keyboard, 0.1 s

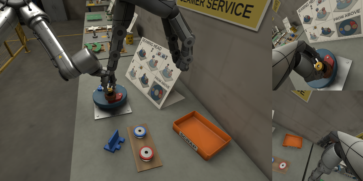R 14 124 255, 0 100 0, 100 0 8, 104, tips 9 -10 133, 25 112 135, 7 113 135, -11 113 131. L -145 452 619, -1 100 0, -33 -1 -94, 32, tips 14 -26 135, 27 -75 136, 7 -73 135, -11 -46 61. Camera 1457, -1 60 80, 100 2 0

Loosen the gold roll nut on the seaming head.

L> e12 z3 thumb 1 -1 0 ring 0 0 1
